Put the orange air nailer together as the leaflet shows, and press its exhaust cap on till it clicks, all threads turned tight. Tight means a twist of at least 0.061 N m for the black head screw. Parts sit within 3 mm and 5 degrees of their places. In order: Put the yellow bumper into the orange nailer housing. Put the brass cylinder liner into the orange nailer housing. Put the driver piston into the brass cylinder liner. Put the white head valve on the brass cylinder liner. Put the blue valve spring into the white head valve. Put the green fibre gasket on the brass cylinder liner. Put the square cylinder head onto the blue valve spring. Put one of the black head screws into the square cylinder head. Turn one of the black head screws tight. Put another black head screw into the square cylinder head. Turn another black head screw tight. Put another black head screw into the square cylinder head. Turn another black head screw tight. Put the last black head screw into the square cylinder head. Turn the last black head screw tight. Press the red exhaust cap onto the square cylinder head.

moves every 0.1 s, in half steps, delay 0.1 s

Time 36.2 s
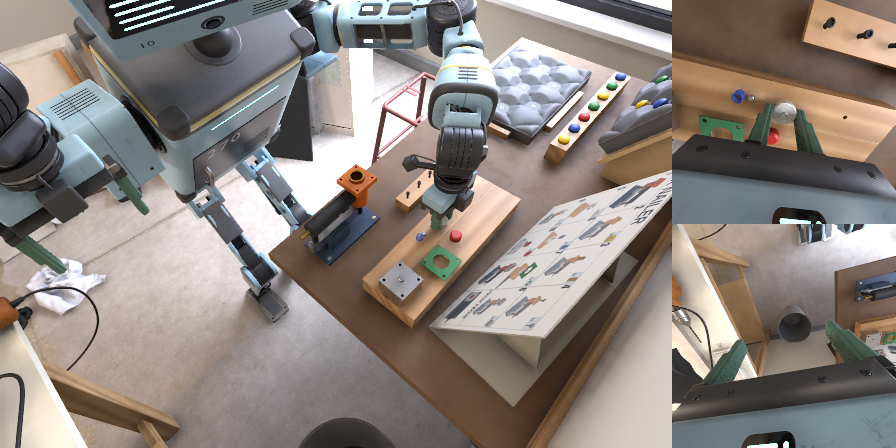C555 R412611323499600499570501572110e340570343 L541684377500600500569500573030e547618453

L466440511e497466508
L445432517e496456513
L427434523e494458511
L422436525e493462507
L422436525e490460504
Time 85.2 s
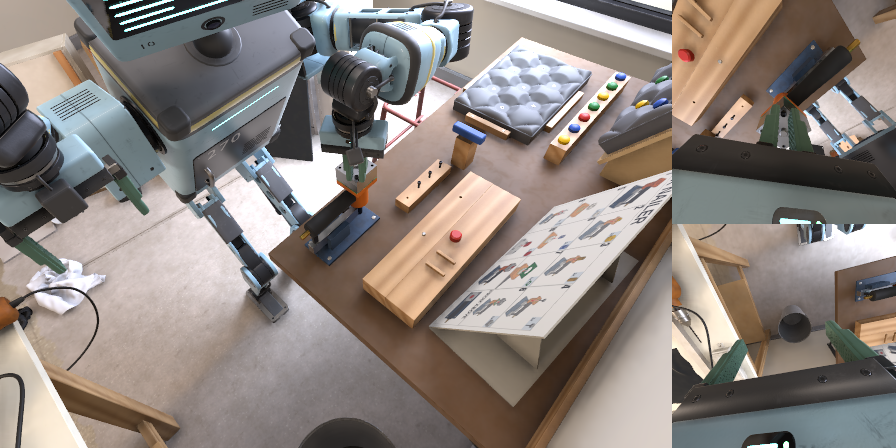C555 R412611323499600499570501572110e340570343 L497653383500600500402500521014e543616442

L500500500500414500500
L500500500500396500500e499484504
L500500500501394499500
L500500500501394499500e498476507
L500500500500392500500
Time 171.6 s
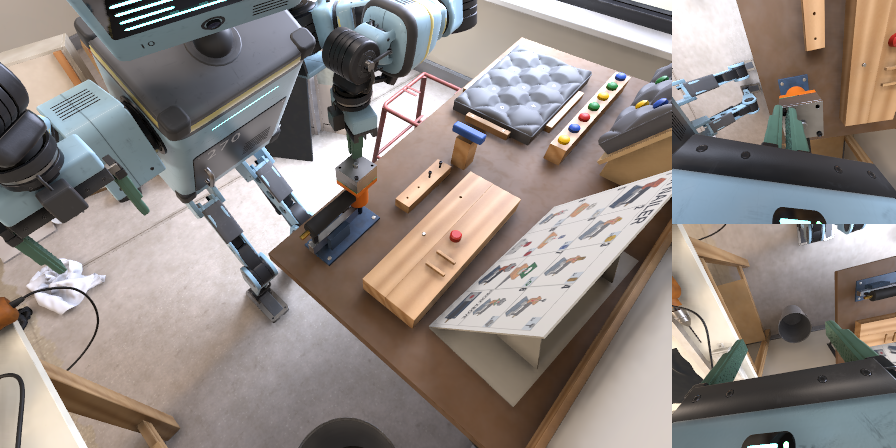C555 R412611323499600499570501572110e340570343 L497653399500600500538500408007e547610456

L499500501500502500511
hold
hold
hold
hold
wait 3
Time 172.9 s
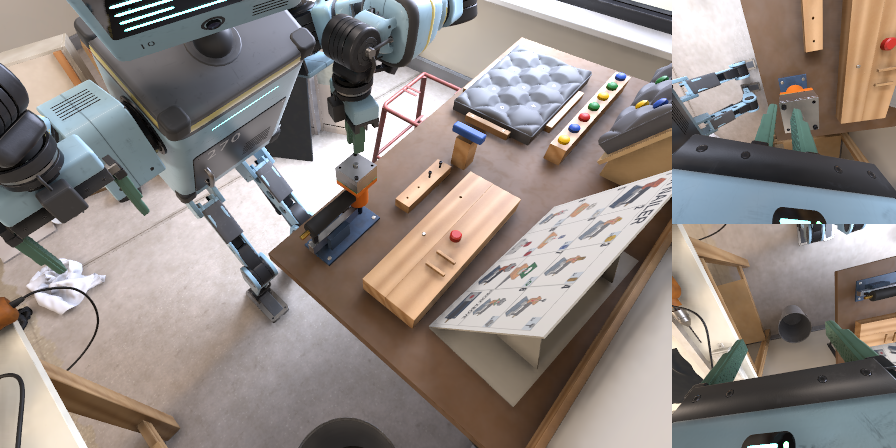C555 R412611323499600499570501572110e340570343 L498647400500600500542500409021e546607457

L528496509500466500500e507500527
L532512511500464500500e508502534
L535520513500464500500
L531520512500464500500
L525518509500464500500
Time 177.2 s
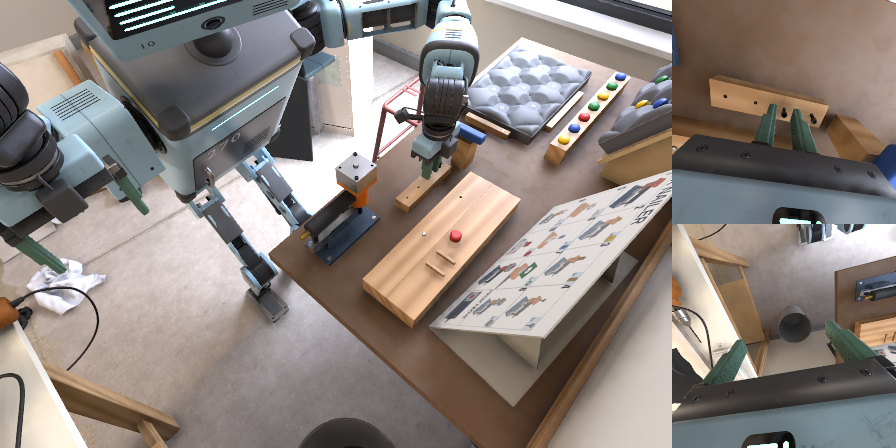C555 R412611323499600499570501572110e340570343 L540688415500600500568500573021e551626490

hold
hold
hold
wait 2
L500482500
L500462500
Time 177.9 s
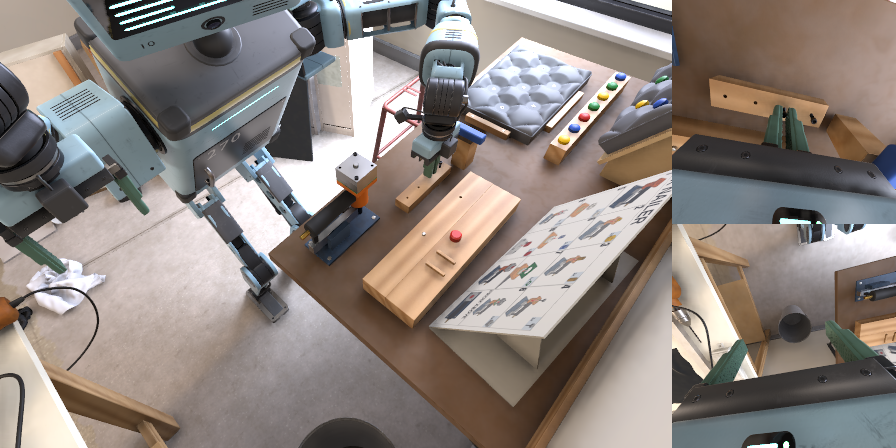C555 R412611323499600499570501572110e340570343 L540688415500600500568500573007e551626490

L500452500
L499454499e500476500
L496456496
L490454493
L473446481
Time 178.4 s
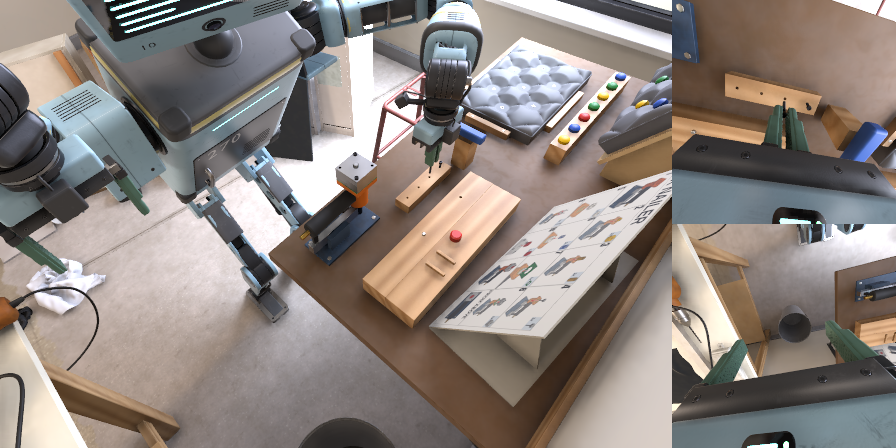C555 R412611323499600499570501572110e340571343 L540676415500600500568500573007e550621490

L458440471
L447436465
L444432462
L443430461e493452443
L443430461
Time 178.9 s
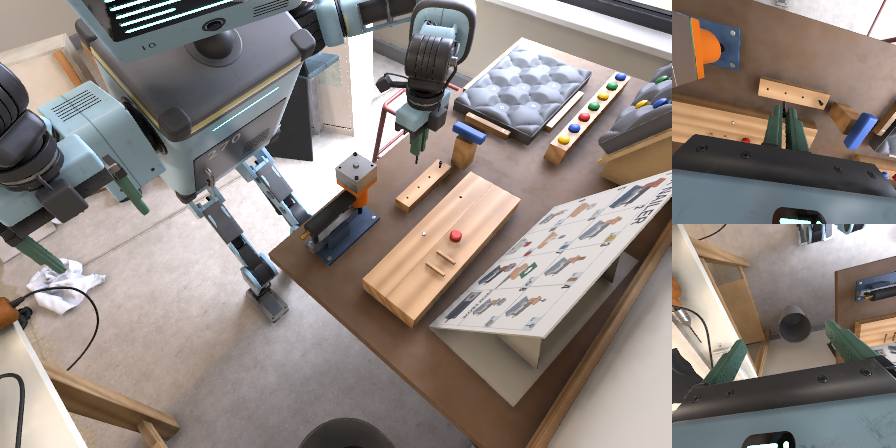C555 R412611323499600499570501572110e340570343 L528660407500600500568500573007e550613480

L441430462
L441430462
L443432461
L444444462
L454476469e480472456
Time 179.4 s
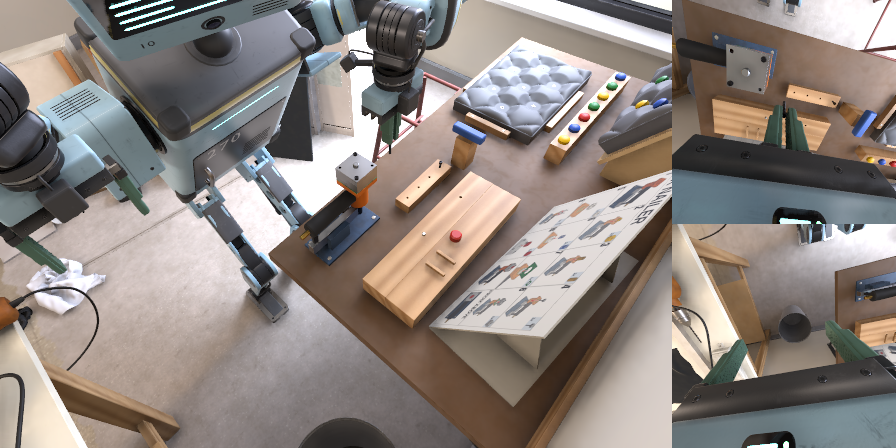C555 R412611323499600499570501572110e340570343 L513641396500600500568500573007e546600464

L468506478
L485518490
L496516499
L500508500
hold
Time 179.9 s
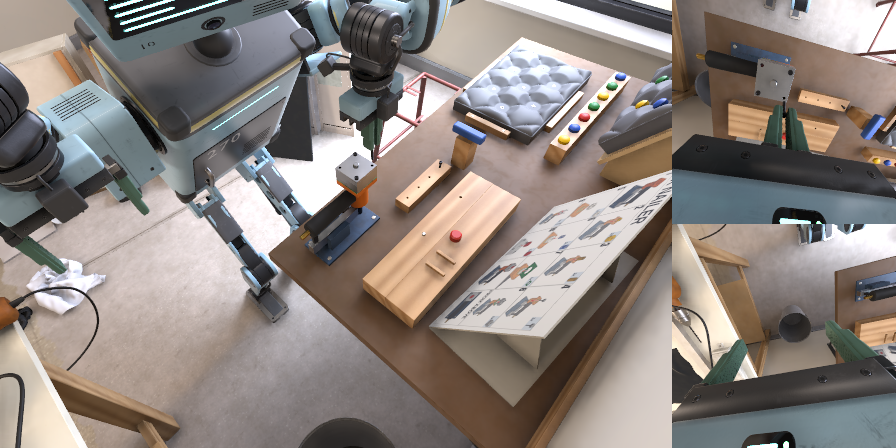C555 R412611323499600499570501572110e340570343 L505640392500600500568500573007e543598457

hold
hold
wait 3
L500510500
L500520500
L503518500
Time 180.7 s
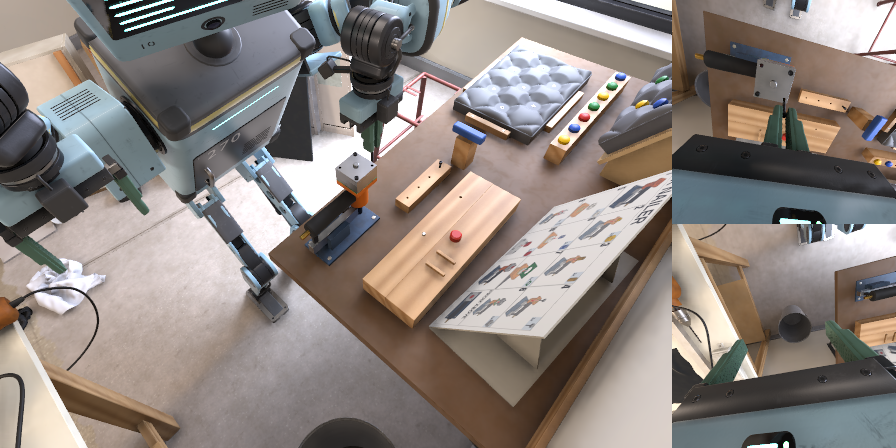C555 R412611323499600499570501572110e340570343 L505642392500600500569500573007e543598457

L503512500
L500510500
L497508500
hold
hold
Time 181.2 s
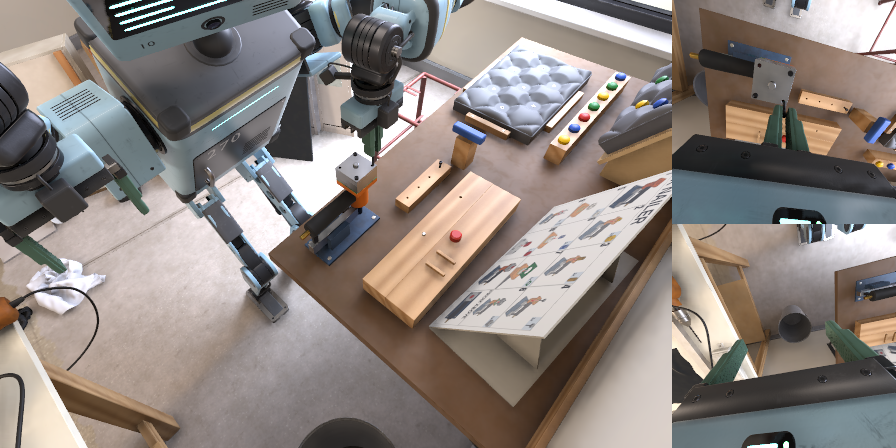C555 R412611323499600499570501572110e340570343 L505644392500600500568500573007e544600457

L500506500
hold
L500506500500504500500
L499504501500516500500
L497504500500530500500
L497504500500536500500
L499502499501532501500
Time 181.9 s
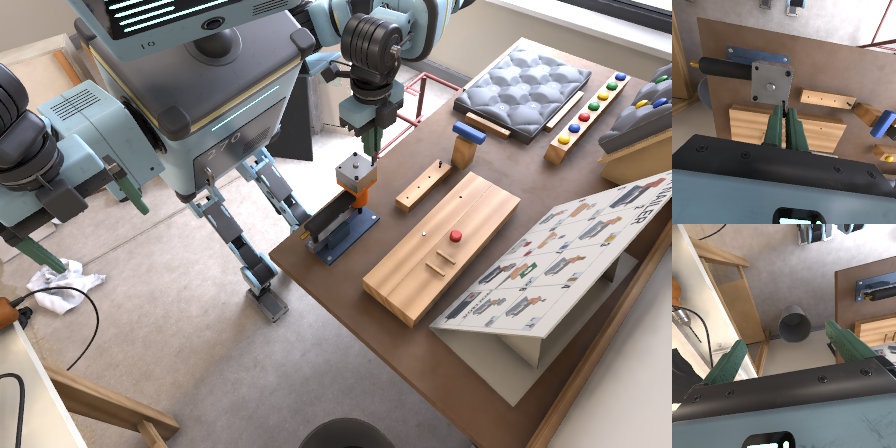C555 R412611323499600499570501572110e340570343 L505644392500600500576500565007e544600457

L501500496500506500500
L503500497500478500500e496488501
L503500500500466500500
L504498501500464500500
L503500503500462500500
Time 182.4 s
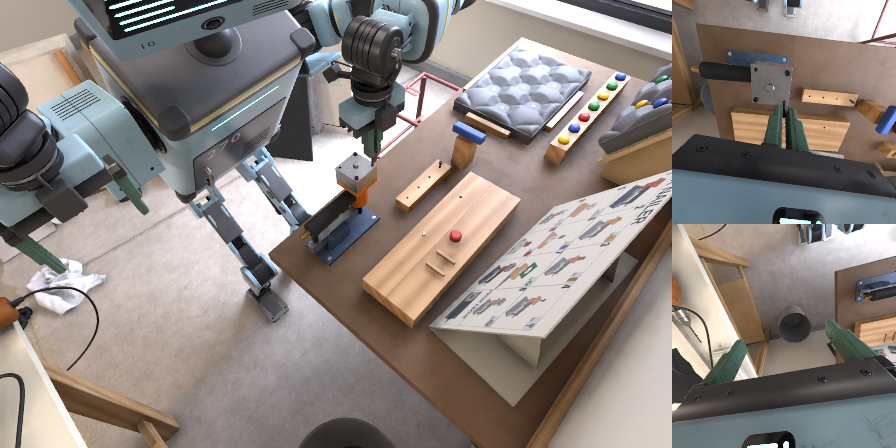C555 R412611323499600499570501572110e340570343 L505644391500600500575500566007e544600456

L503500503501462499500
L500500503501464499500
L497500503501468499500
L497500503500494500500
L497500500500522500500
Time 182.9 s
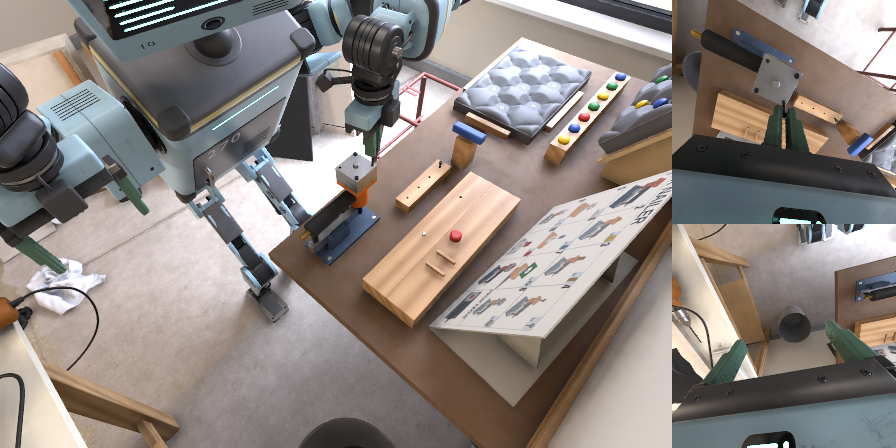C555 R412611323499600499570501572110e340570343 L505644392500600500549500587007e544598457

L499500499500536500500
L501500499500536500500e500502497
L501502499500522500500
hold
L500504500
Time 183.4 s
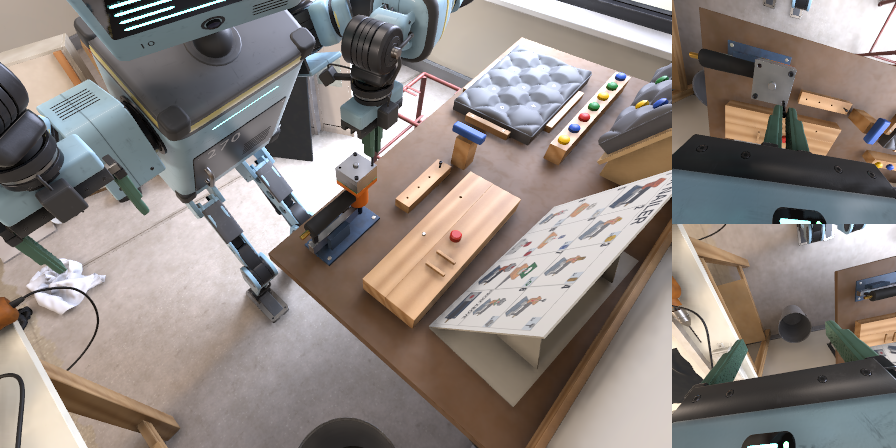C555 R412611323499600499570501572110e340570343 L505644392500600500568500573007e544599457

hold
hold
hold
L500514500
L500528500
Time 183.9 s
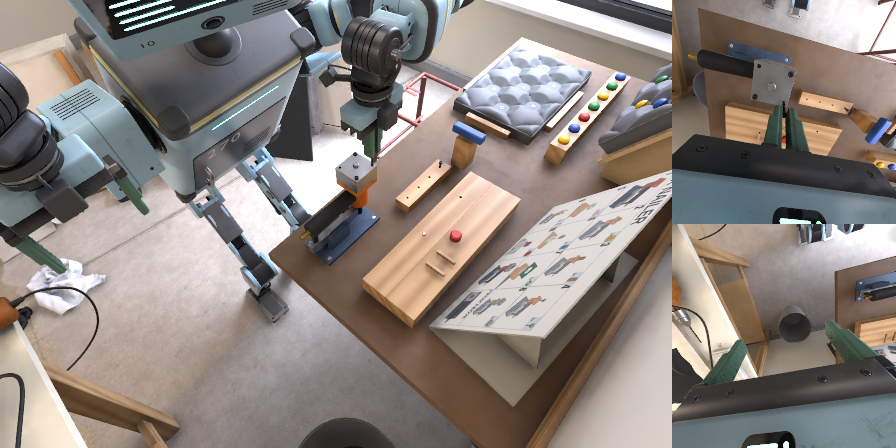C555 R412611323499600499570501572110e340570343 L505645391500600500569500573007e544600457

L500532500
L499528499
L499520499
L500512500
L499510501
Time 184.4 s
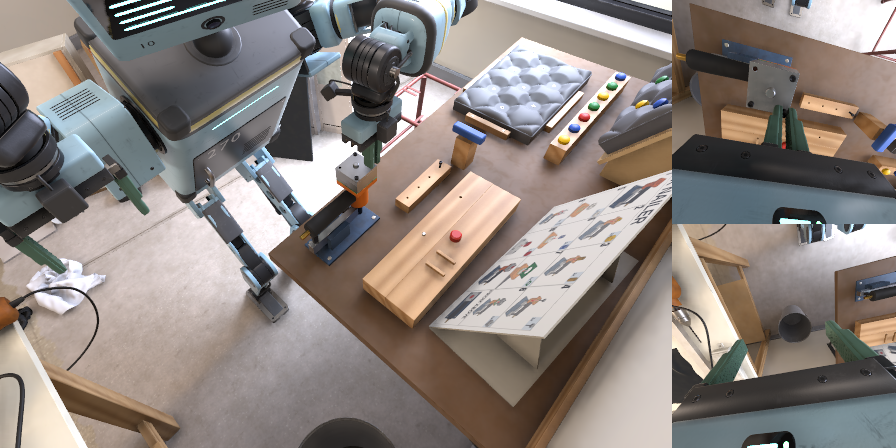C555 R412611323499600499570501572110e340570343 L505652391500600500569500573007e545603456

L500508500
L500504500
hold
hold
L500504500500546500500
L500504500500590500500e503516494
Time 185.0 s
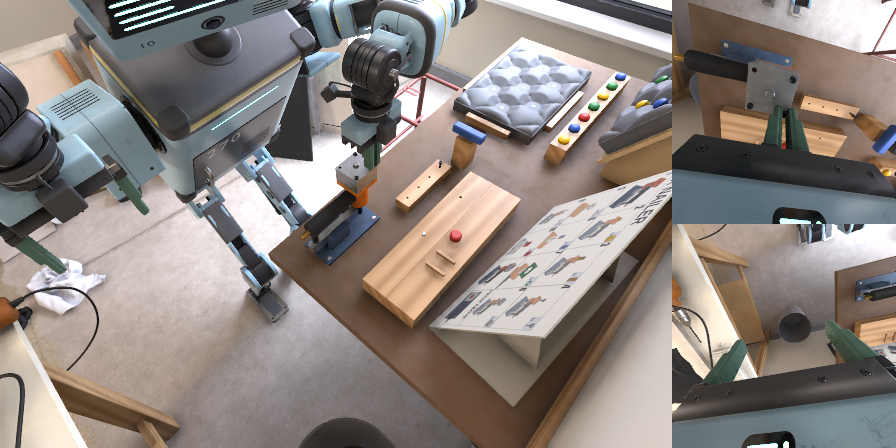C555 R412611323499600499570501572110e340570343 L505653391500600500571500570007e545604456

L500504500500608500500
L500504500499610501500
L500504500499610501500e504522496
L500504500500608500500
L499504499500608500500e502516493
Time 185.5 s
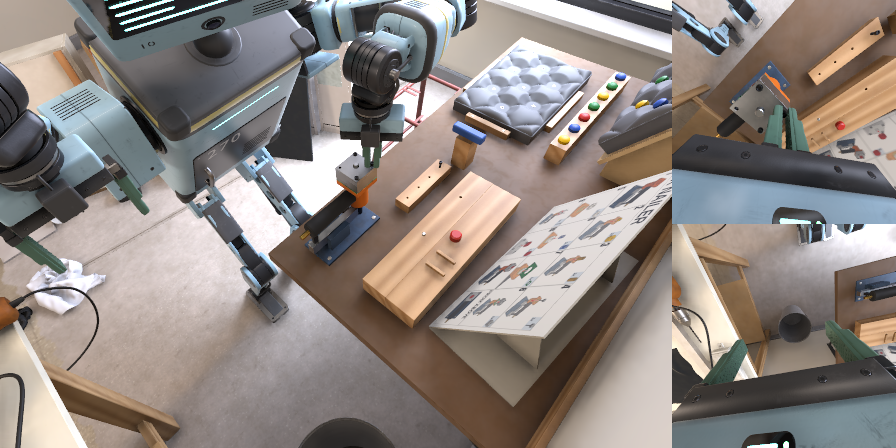C555 R412611323499600499570501572110e340570343 L505653391500600500598500478007e546609455

L499504499500610500500
L499504499499610501500
L497504500499610501500e503518497
L497504500499610501500
L497504500500610500500
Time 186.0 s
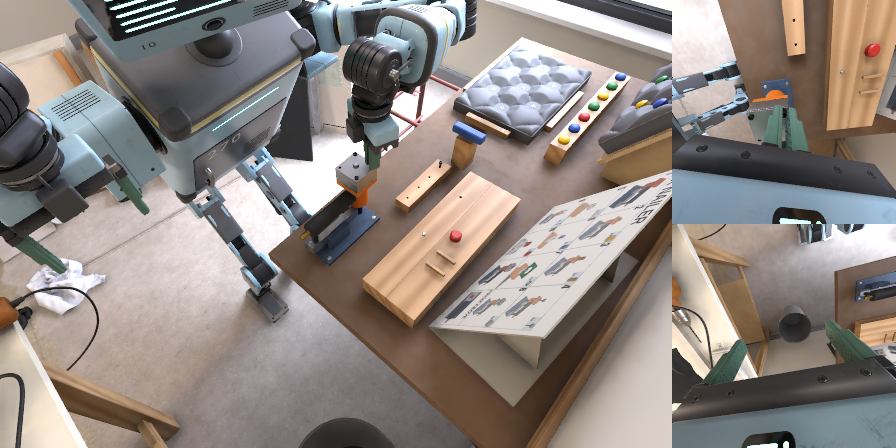C555 R412611323499600499570501572110e340570343 L505653391500600500533500406007e547613454

L497502500500610500500e502518493
L497502500499610501500e500502500
L497502500499610501500e500490506
L499500501499610501500
L499500501500610500500e501512496
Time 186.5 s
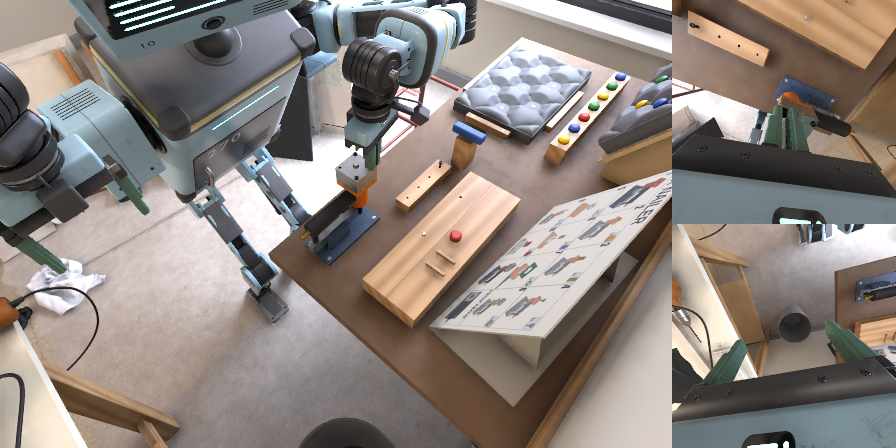C555 R412611323499600499570501572110e340570343 L505653391500600500430500429007e547616453

L499498501500610500500e499498499
L499498501499608501500e500490506
L499496501499600501500
L499496501500564500500
hold
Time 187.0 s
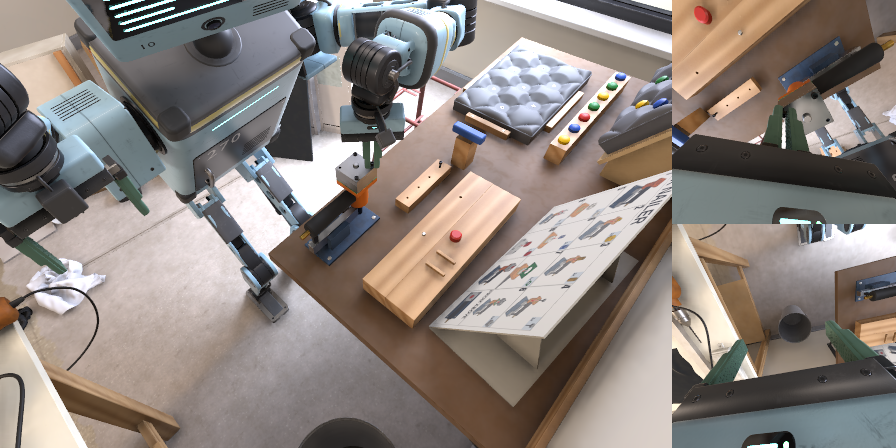C555 R412611323499600499570501572110e340570343 L505653391500600500400500506007e547616453

hold
L499496501501500501500
hold
hold
L499496501500500500510
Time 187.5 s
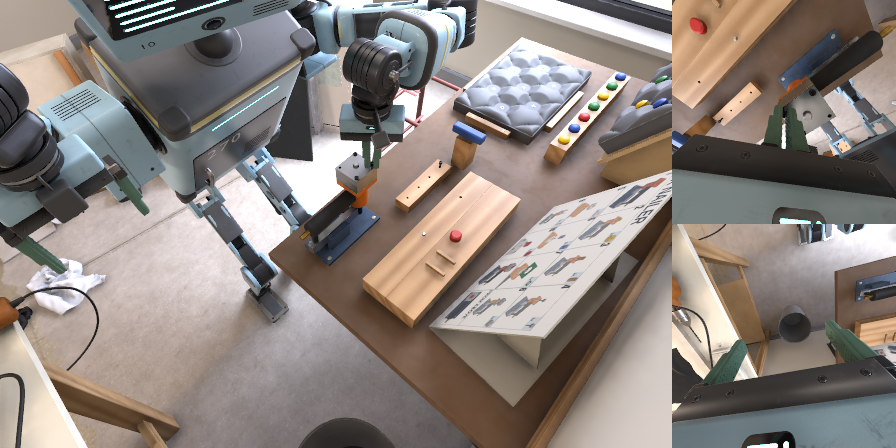C555 R412611323499600499570501572110e340570343 L505653391500600500401500511007e547617452

L499496501500500500507
hold
L500500500500498500500
L500500500500492500500e499492501
L500502500500454500500e500488506
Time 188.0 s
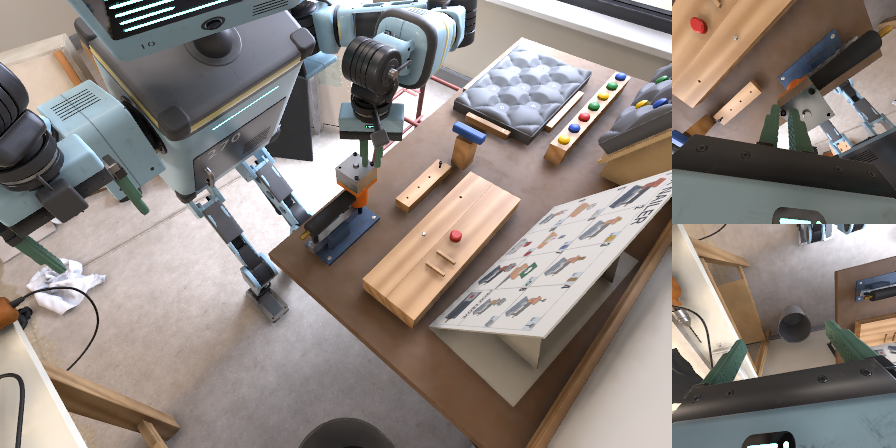C555 R412611323499600499570501572110e340570343 L505652391500600500401500510014e547616453

L501502501500414500500
L501502501503396500500e500482508
L500502500503394500500
L500502500501394499500
L500500500500392500500e498484507
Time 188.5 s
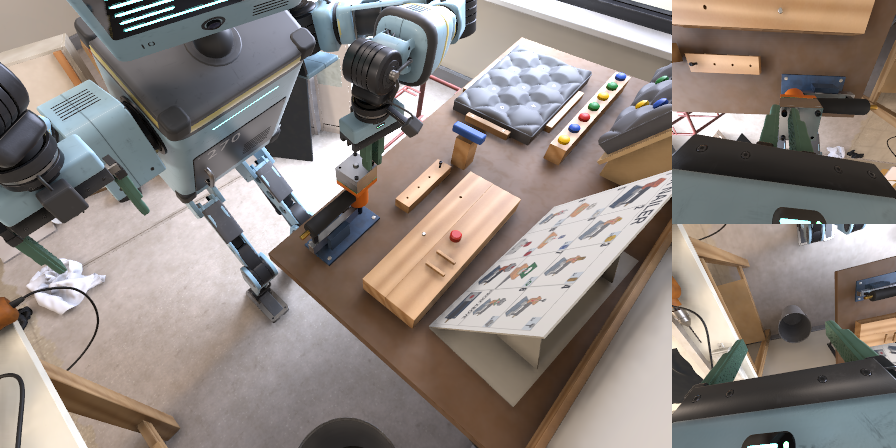C555 R412611323499600499570501572110e340570343 L505653391500600501425500434014e547612454

L500500500500392500500
L500500500501394499500e497480506
L500500500501394499500
L500500500500392500500e496478507
L500500500500392500500
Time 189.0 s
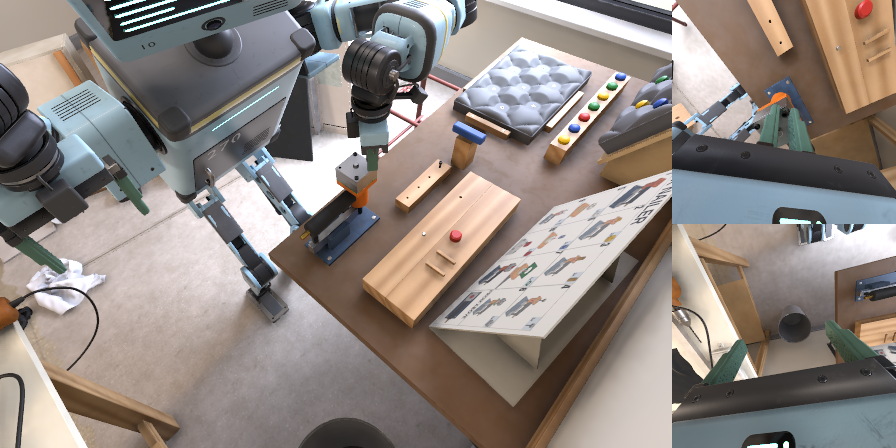C555 R412611323499600499570501572110e340570343 L505653391500600500526500403014e546607456

L501500501501394499500
L500500500501394499500e496480504
L500498500500392500500
L500500500500392500500e493474507
L500500500501394501500
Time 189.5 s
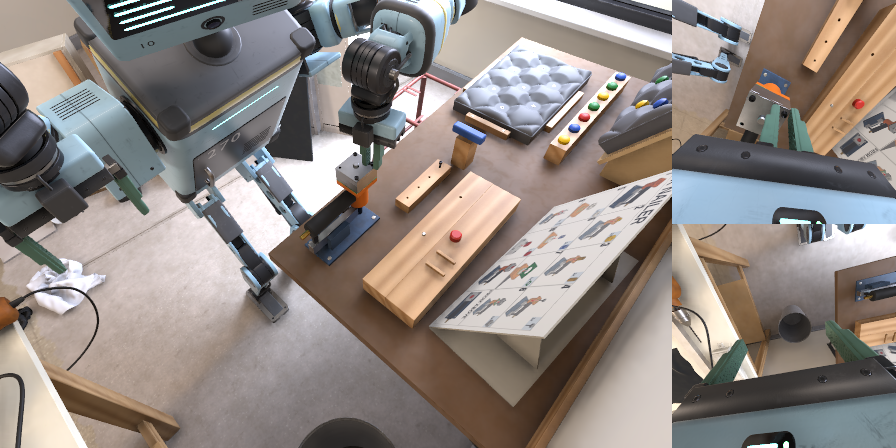C555 R412611323499600499570501572110e340570343 L505653392500600500592500461014e545602457

L500500500500394500500
L500500500500392500500e491476505
L500500500500392500500
L500498500500392500500
L500500500500394500500e490476504
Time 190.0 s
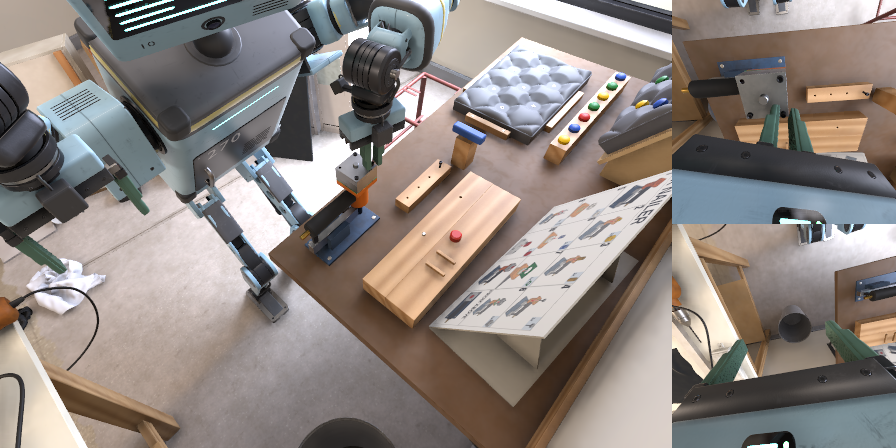C555 R412611323499600499570501572110e340570343 L505653392500600500582500557014e543596458

L500500500503394500500
L500500500503392500500e487472504
L500500500500392500500
L500500500499394499500
L500500500500400500500e484472504
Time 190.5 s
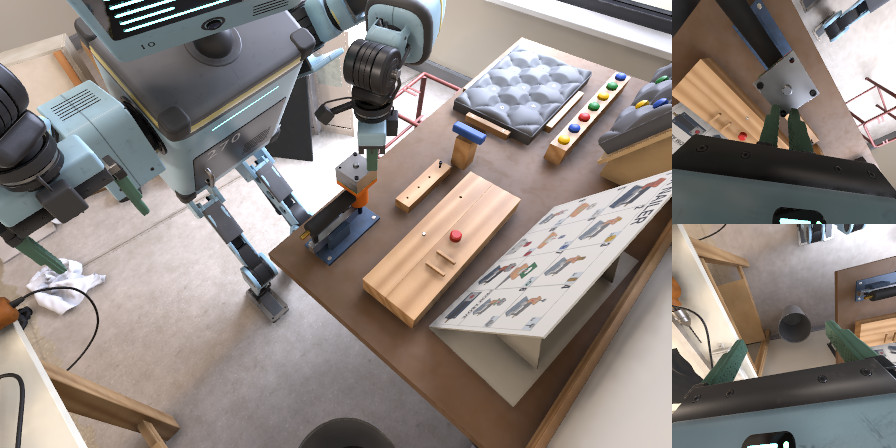C555 R412611323499600499570501572110e340570343 L505653391500600500496500600014e540589459

L501500501500438500500
L500498500500478500500
L500500500
L501500499500500500486
hold
